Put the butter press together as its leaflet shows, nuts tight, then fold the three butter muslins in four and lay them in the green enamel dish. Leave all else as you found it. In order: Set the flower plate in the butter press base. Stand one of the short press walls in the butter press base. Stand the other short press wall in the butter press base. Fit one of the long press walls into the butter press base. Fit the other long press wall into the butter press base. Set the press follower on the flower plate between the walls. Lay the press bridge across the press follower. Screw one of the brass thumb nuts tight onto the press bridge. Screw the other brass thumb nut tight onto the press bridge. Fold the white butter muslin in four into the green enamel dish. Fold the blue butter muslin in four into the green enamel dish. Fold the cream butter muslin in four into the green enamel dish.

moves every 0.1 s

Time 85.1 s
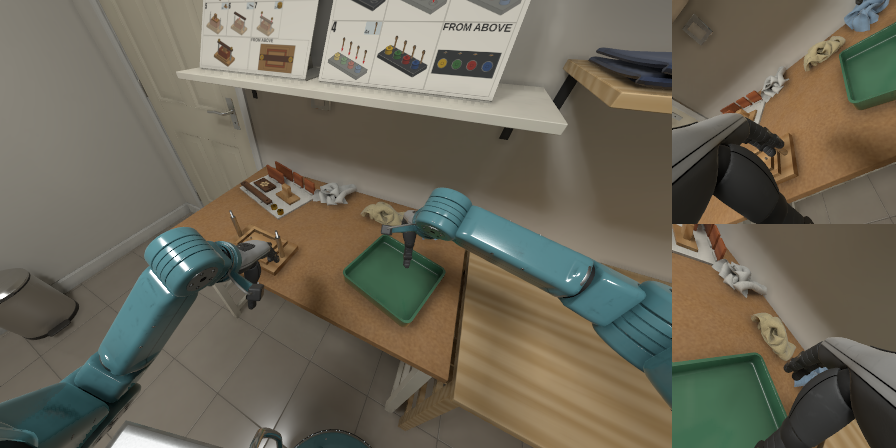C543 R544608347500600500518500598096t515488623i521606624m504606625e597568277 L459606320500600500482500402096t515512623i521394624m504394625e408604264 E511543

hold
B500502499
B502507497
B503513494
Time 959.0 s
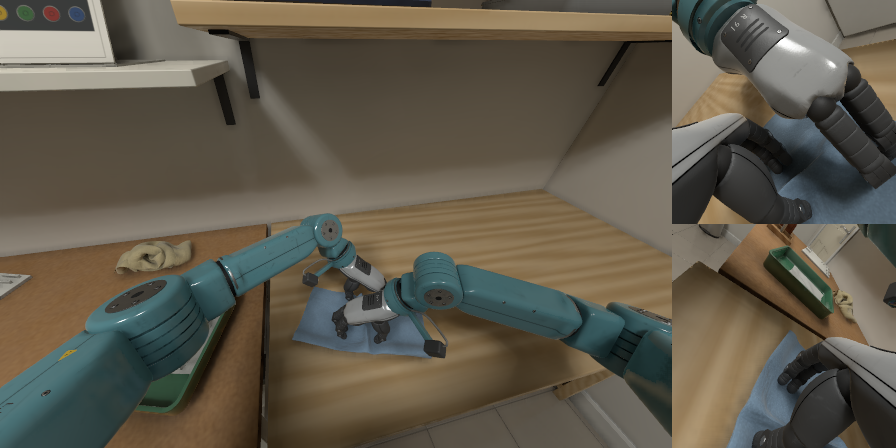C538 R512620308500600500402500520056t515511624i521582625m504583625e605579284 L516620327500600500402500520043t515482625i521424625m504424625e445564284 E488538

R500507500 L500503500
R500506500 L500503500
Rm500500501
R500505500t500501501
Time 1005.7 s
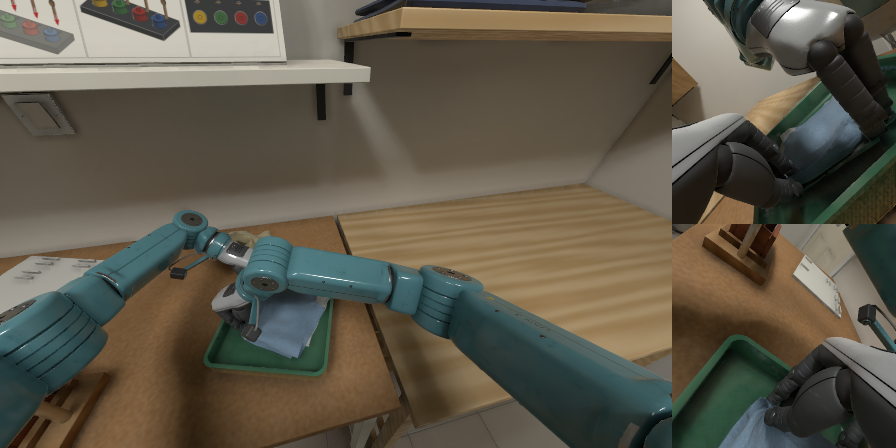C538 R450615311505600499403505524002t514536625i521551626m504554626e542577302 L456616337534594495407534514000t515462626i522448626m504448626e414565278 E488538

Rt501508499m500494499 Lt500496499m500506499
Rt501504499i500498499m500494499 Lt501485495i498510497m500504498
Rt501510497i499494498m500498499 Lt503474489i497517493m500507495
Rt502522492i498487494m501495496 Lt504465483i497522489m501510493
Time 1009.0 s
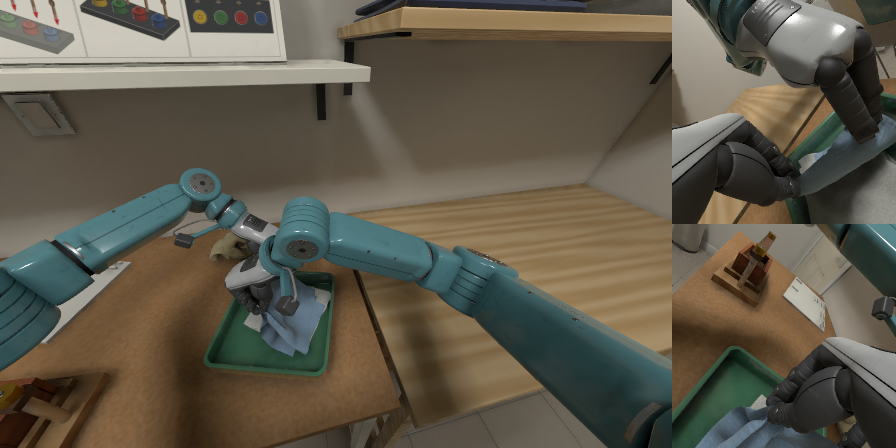C538 R463595309500600500402500520000t512539625i521548625m503549625e555571307 L468595334516599498402516514000t513460625i521449626m504450625e407553279 E488538

R514487499 L513487499
R514487498 L514487499
R514487499 L514488499
R515488499 L514489498e503491503
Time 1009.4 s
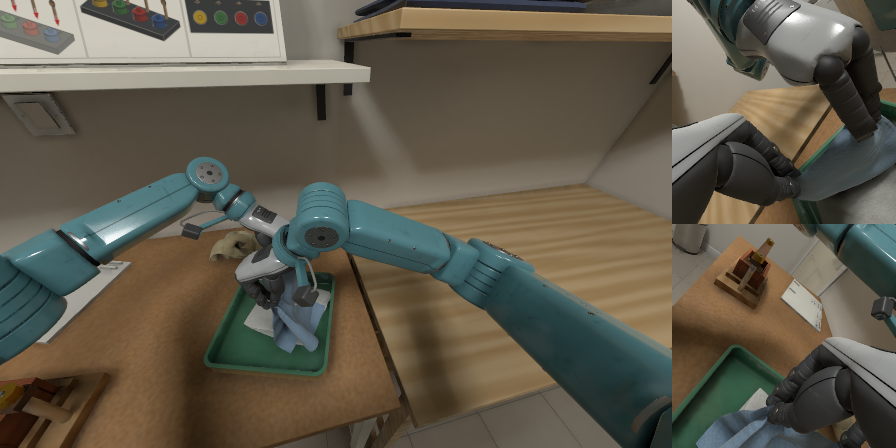C538 R469589309500600500402500520000t512539625i521548625m503549625e560569308 L473590334516599498402516514000t513460625i521449626m504450625e409551280 E488538

R515488498 L514488498e503490502
R515488498 L514487498
R515487498 L514487497
R515488498 L513488497
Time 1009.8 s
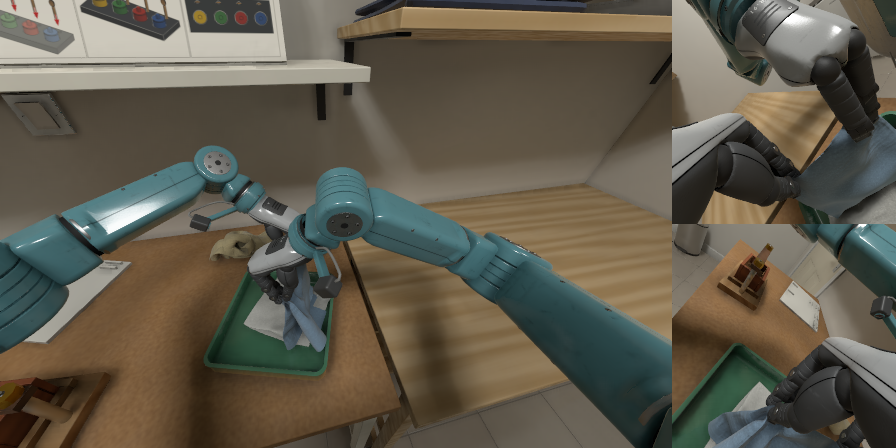C538 R476584308500600500402500520000t512539625i521548625m503549625e565567308 L479584333516599498402516514000t513460625i521449626m504450625e411547281 E488538

R514487498 L513488498
R513486498 L513487498
R513486497 L512486497
R511488498 L510487497
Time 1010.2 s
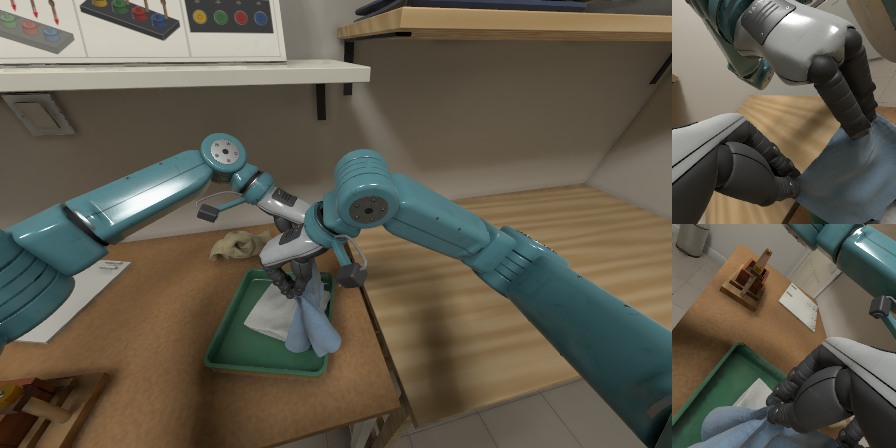C538 R482578307500600500402500520000t512539625i521548625m503549625e569564309 L485579332516599498402516514000t513460625i521449626m504450625e414544283 E488538

R509490498 L509489497
R507492498 L507492498
R505494499 L504494499
R502497500
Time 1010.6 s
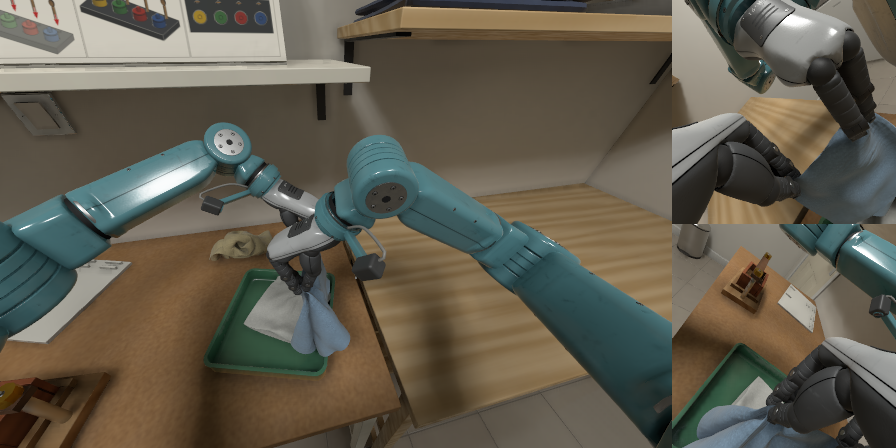C538 R485574306500600500402500520000t512539625i521548625m503549625e571562309 L488575331516599498402516514000t513460625i521449626m504450625e415543283 E488538

R500499500
hold
hold
hold
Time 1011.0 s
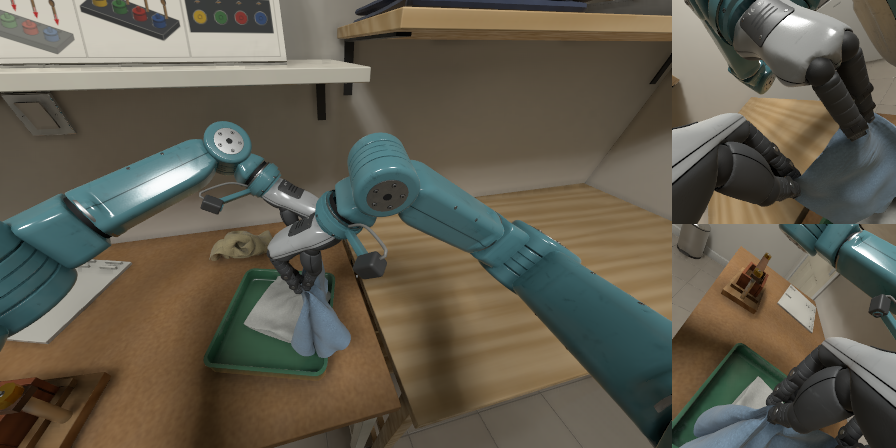C538 R485574306500600500402500520000t512539625i521548625m503549625e571562309 L488575331516599498402516514000t513460625i521449626m504450625e415543283 E488538

L500500500
L500500500500499501500
hold
hold
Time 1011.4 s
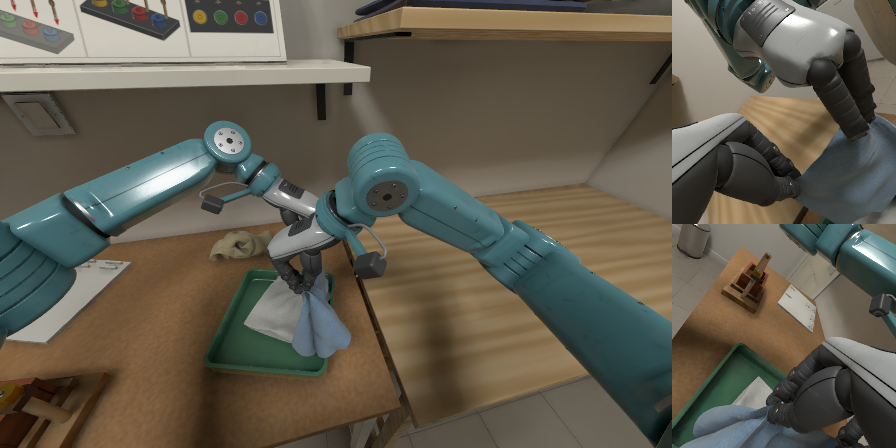C538 R485574306500600500402500520000t512539625i521548625m503549625e571562309 L488575331515599498402515514000t513460625i521449626m504450625e415542283 E488538

hold
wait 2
R503498498 L501499498500499500500
R506497496500499500500 L503497496500497499500
R509495494500498500500 L505495494500494499500
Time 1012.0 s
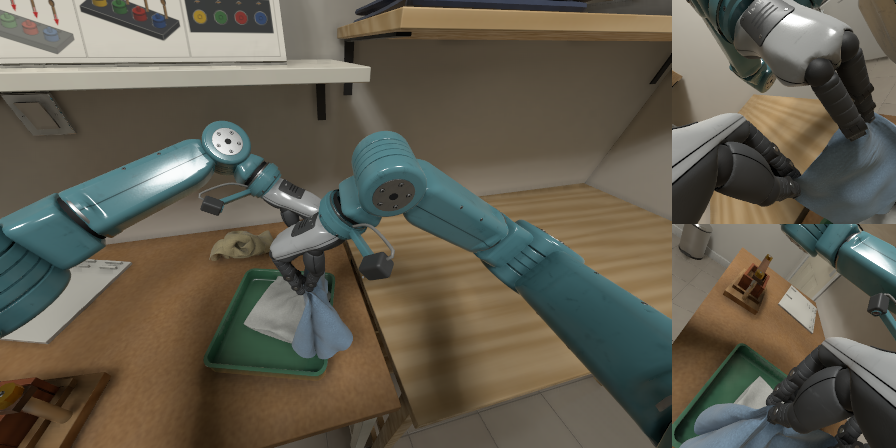C538 R486573305500600500402500519000t512539625i521548625m503549625e572562309 L489574330516599498402516510000t513460625i521449626m504451625e414542283 E488538

R512494493500498500500 L506494492500491500500
R514492492501497500500 L506492491500490500500
R515492492500497500500 L507491490500490499500e487490494
R516492492500497500500 L508492490500489499500
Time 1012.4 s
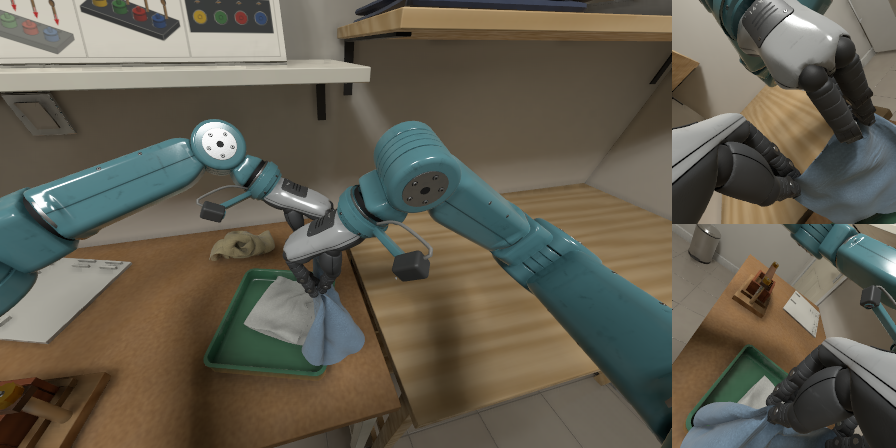C538 R492570302500600500401500515000t512539625i521548625m503549625e576561309 L492571326516599501401516496000t513460625i521449626m504451625e409540281 E488538

R517492492500497500500 L508493490500489499500
R517492493500496500500 L508492491500490499500
R517492493500496499500 L509492491500490500500
R517492494500496499500 L509492492500490500500
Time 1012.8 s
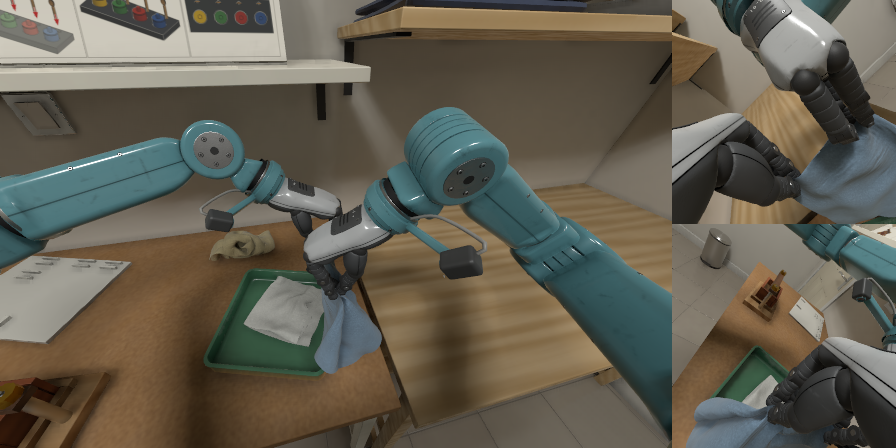C538 R500567299500600501400500510000t512539625i521548625m503549625e582559307 L495568322516599503403517481000t513460625i521449626m504451625e405535278 E488538

R518492494500496500500 L510492492500490500500
R517493494499496500500 L510492492500490500500
R516493495499497500500 L509493492500491500500
R513494496500498500500 L507494494500493500500
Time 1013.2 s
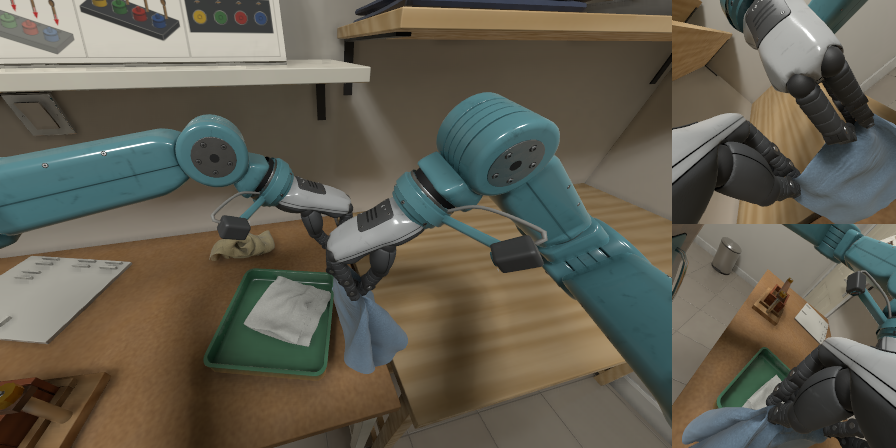C538 R507563296499600500400499505000t512539625i521548625m503549625e588558305 L499565319516599506407517467000t513460625i521449626m504451625e405529277 E488538

R509496498500498500500 L505496496500495500500
hold
R501500500
R500500500500500499500t507532485
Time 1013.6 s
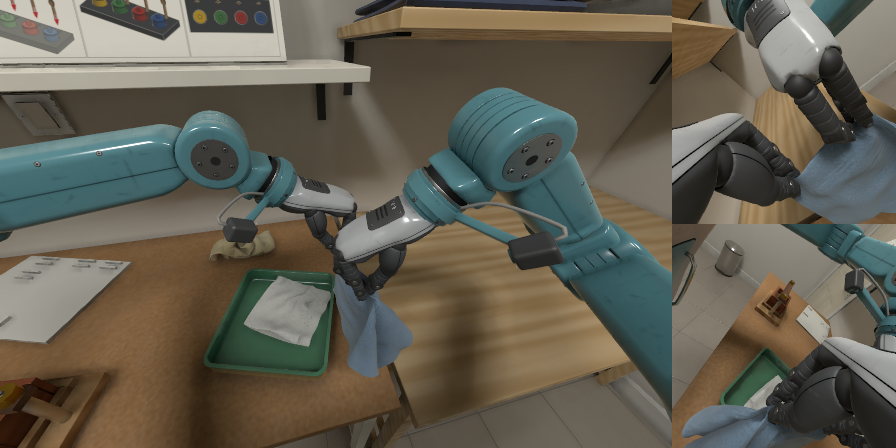C538 R509563296500600500400500503000t512539625i521548625m503549625e590558305 L500564318516599506408517465000t513460625i521449626m504451625e405527277 E488538

hold
hold
hold
B500498500
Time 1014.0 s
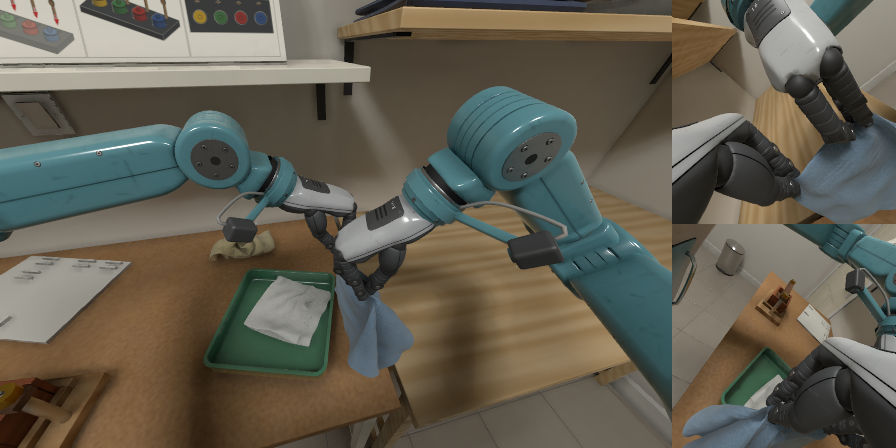C538 R509563296500600500400500503000t512539625i521548625m503549625e589557305 L500564318516599506408517465000t513460625i521449626m504451625e405527277 E488538

B500489500
B500476500
B500463500
B500453500
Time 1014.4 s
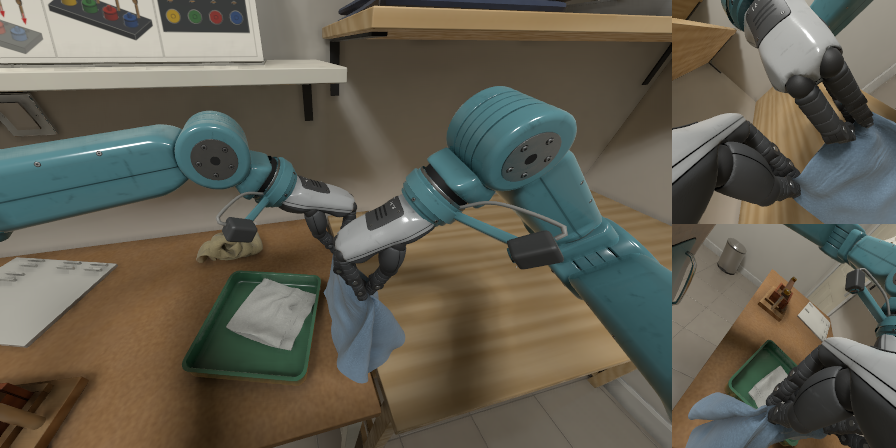C538 R509563296500600500400500503000t512539625i521548625m503549625e587557304 L500564318516599506408517465000t513460625i521449626m504451625e403527277 E488538

B500446500
B500441500
B500438500
B500439500
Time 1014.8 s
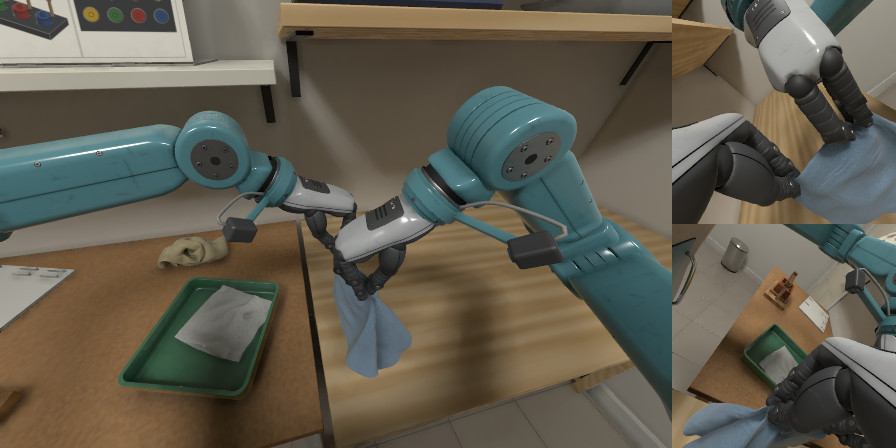C538 R509563296500600500400500503000t512539625i521548625m503549625e586557304 L500564318516599506408517465000t513460625i521449626m504451625e402527276 E488538

B500443500
B500450500
B500459500
B500470500
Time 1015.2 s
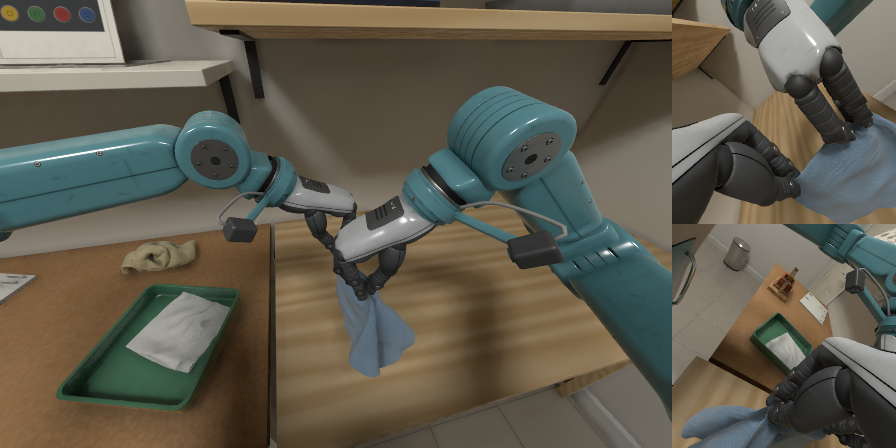C538 R508563296500600500400500503000t512539625i521548625m503549625e587557304 L500564318515599506408517465000t513460625i521449626m504451625e403527277 E488538

B500482500
hold
hold
B500500500
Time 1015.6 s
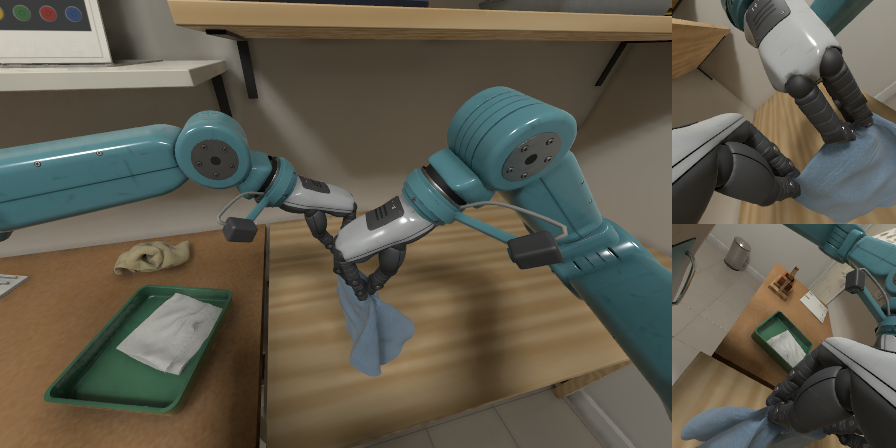C538 R509563296500600500400500503000t512539625i521548625m503549625e590557305 L500564318516599506408517465000t513460625i521449626m504451625e406527277 E488538

hold
hold
hold
hold
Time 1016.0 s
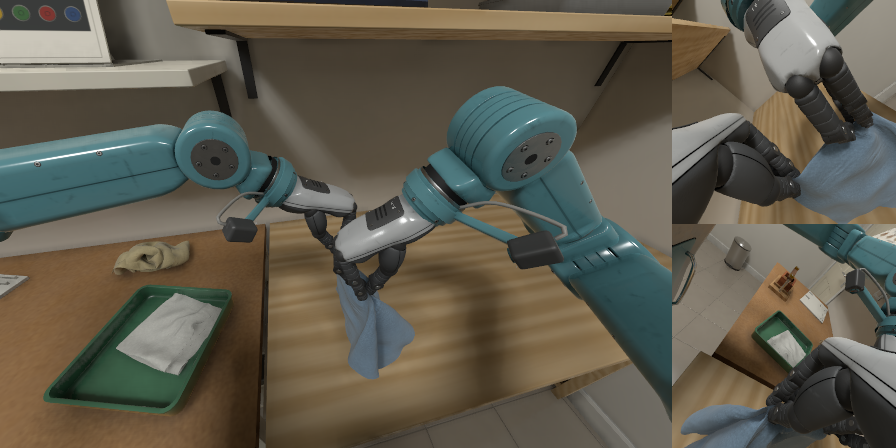C538 R509563296500600500400500503000t512539625i521548625m503549625e590557305 L500564318516599506408517465000t513460625i521449626m504451625e406527277 E488538

hold
hold
hold
hold
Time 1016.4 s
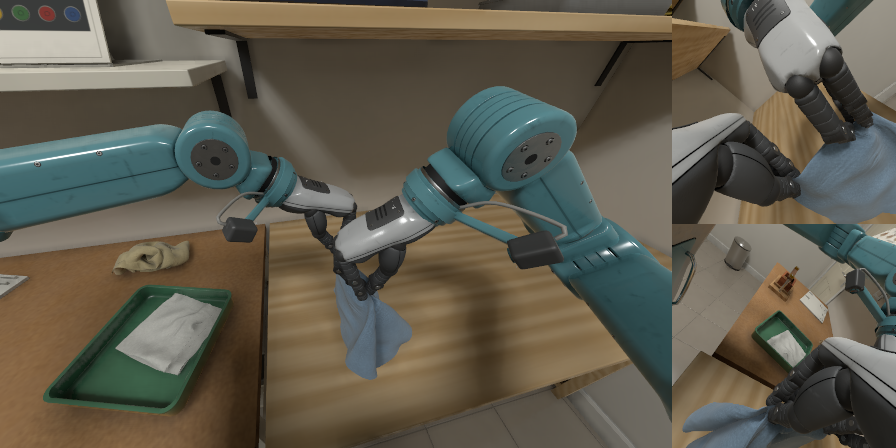C538 R509563296500600500400500503000t512539625i521548625m503549625e589557305 L500564318516599506408517465000t513460625i521449626m504451625e405527277 E488538

hold
hold
hold
hold
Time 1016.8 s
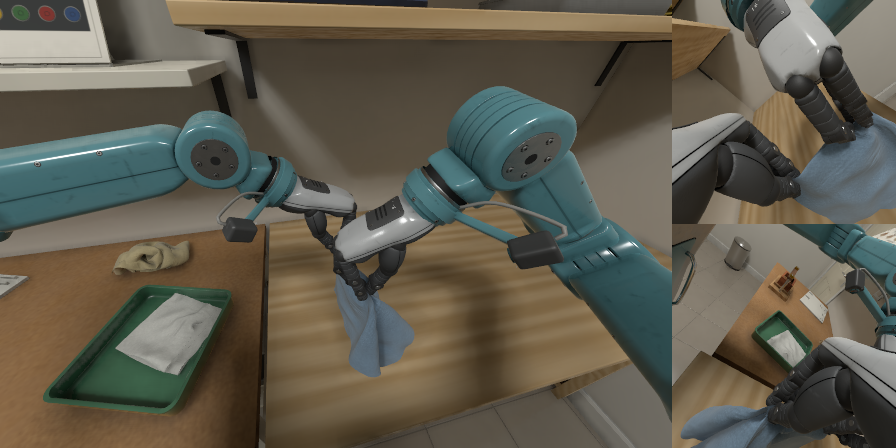C538 R509563296500600500400500503000t512539625i521548625m503549625e589557305 L500564318516599506408517465000t513460625i521449626m504451625e405527277 E488538

hold
hold
hold
hold
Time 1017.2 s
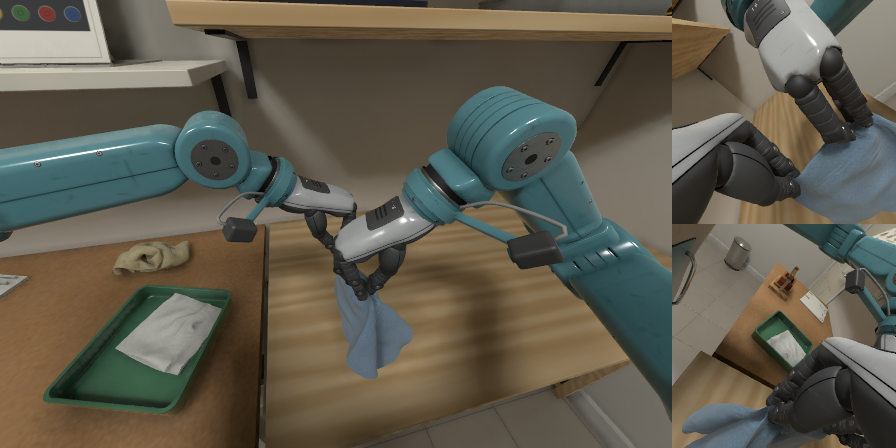C538 R509563296500600500400500503000t512539625i521548625m503549625e589557305 L500564318516599506408517465000t513460625i521449626m504451625e405527277 E488538

hold
hold
hold
hold
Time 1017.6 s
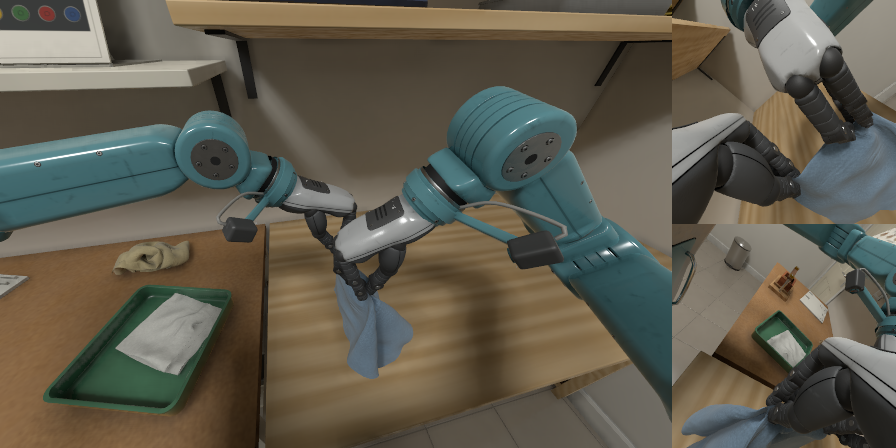C538 R509563296500600500400500503000t512539625i521548625m503549625e589557305 L500564318516599506408517465000t513460625i521449626m504451625e405527277 E488538

hold
hold
Ri497480490
Rt505523491i498492497m502490492
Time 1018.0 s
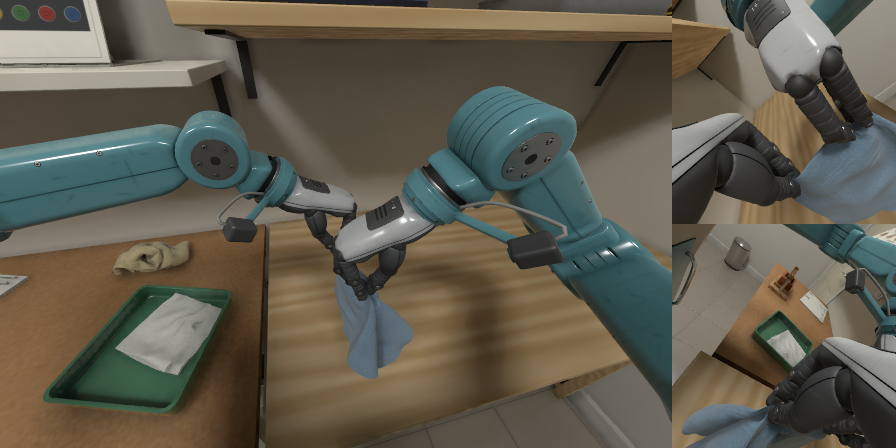C538 R509563296500600500400500503000t512539625i521548625m503549625e589557305 L500564318516599506408517465000t513460625i521449626m504451625e405527277 E488538

Rt503498501i499518504m503486479
Rt503471503i497544503m502488462
Rt502455500i496548500m501494454
Rt501465498i496534497m501501470
